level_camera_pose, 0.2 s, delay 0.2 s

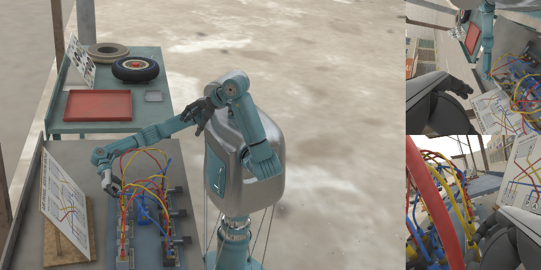R -252 1225 1617, 81 53 -27, -30 -3 -95, 2, tips 18 34 106, 19 58 107, 6 45 63. L 11 761 1409, -52 81 -27, 39 -6 -92, 96, tips 15 12 123, 21 -106 124, 4 -106 125. Base. Camera 2153, 3 49 87, 100 -7 0
R437806654581553473470497405002t500500500i500500500m500500500 L503690602448581473539494408096t500500500i500500500m500500500 B500500500

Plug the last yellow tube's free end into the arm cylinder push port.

R437807654581553473470497405000t501507497i501492495
